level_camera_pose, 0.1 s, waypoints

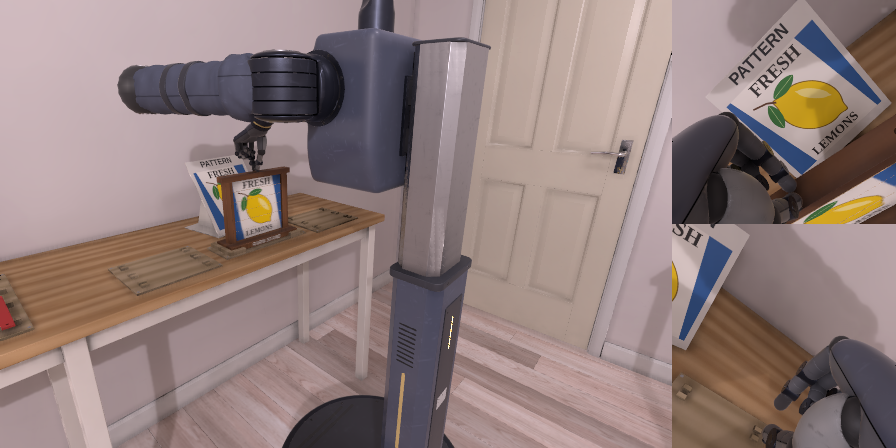R -56 165 1304, 0 100 0, -74 -1 67, 6, tips 15 32 124, 16 61 125, 6 44 74, -10 40 66, -21 39 59. L -236 199 1088, 0 100 0, 74 0 -67, 0, tips 15 -39 124, 16 -55 125, 7 -43 74, -10 -40 66, -21 -39 59. Base. Camera 435, 1 33 95, 100 -2 0
R486541576500600500426499567006t500500500i500500500m500500500r500500500l500500500 L441550522500600500574500433000t500500500i500500500m500500500r500500500l500500500 B500500500

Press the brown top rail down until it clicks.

R486541576500600501427499568006t500499501i500501500 L441548522499600501574502433002t500509500i499491500m500500498r500500499l500500499
